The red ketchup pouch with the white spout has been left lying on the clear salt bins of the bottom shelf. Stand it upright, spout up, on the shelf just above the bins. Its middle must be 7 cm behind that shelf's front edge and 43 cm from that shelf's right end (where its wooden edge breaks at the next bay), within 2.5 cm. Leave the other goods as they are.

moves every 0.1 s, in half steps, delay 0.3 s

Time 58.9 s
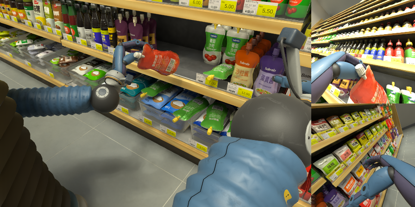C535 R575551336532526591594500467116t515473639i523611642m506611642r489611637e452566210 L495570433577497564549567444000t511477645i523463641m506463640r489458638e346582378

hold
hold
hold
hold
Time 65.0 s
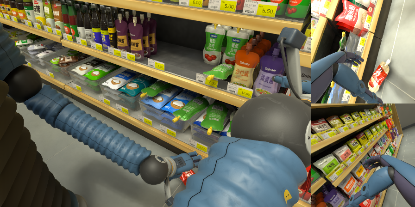C535 R575551336532526591594500467116t515473639i523611642m506611642r489611637e452566210 L526686390498589546408516465116t515527639i523389642m506389642r489388637e407582395

L507512508
L504500502
hold
hold
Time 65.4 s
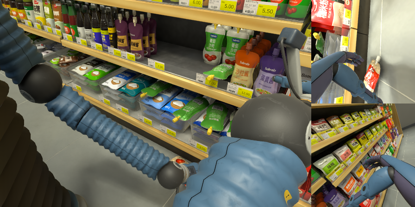C535 R575551336532525591594500467116t515473639i523611642m506611642r489611637e452566210 L531697394488587549405504470116t515527639i523389642m506389642r489388637e418579391

hold
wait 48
L498504508502496501500
L500514515503492503500
L500524524504488506500
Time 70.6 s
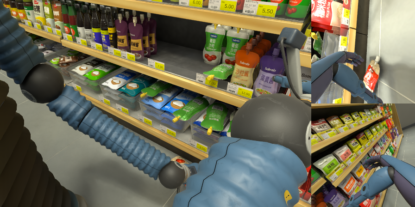C535 R575551336532525591594500467116t515473639i523611642m506611642r489611637e452566210 L531697393488587548405504470116t515527639i523389642m506389642r489388637e418580391

L499532530506486507500
L498532528505486504500
L497528525503490503500
L497524521
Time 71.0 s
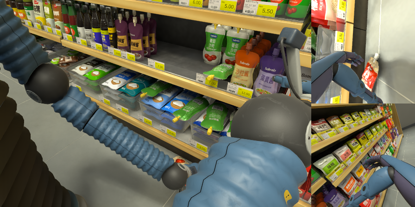C535 R575551336532526591594500467116t515473639i523611642m506611642r489611637e452566210 L530703398481585549407501462116t515527639i523389642m506389642r489388637e427577386

L496520518
L490512508496502498500
L484504501491508496500
L480498500486512496500
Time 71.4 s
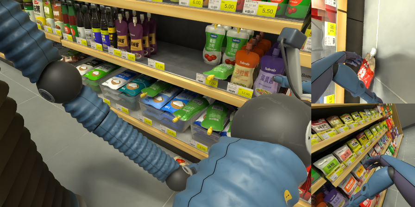C535 R575551336532525591594500467116t515473639i523611642m506611642r489611637e452567210 L530709403477584550409500458116t515527639i523389642m506389642r489388637e438573381

L481496498485512495500
L484496497485512495500i500501501e449514545
L483496499483512494500e453510545
L484496501482512496500i500502501e456508539
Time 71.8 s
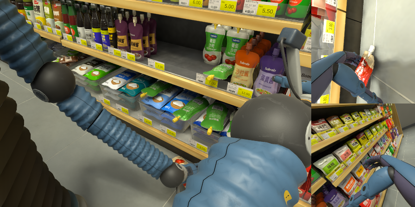C535 R575551336532525591594500467116t515473639i523611642m506611642r489611637e452566210 L527710403483588544407499464116t515527639i523388641m506389642r489388637e426577388

L486496502482510496500i500503501
L486496502482510496500i500503501
L488496501482510496500
L489496504484508497500i500503501
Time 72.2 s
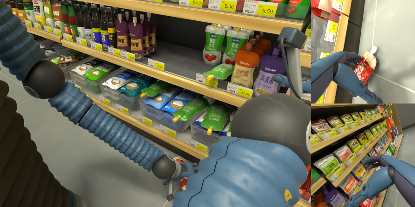C535 R575551336532525591594500467116t515473639i523611642m506611642r489611637e452566210 L524710402489593534404498472116t515527639i523387642m506389642r489388637e415579397

L494496504490504498500
L496496500494502499500
hold
L497498501500500500500i500502500
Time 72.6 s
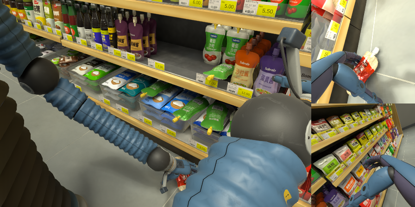C535 R575551336532526591594500467116t515473639i523611642m506611642r489611637e452566210 L522710402493597525402498478116t515527639i523389643m506389642r489388637e410580403

L499498502
hold
hold
hold
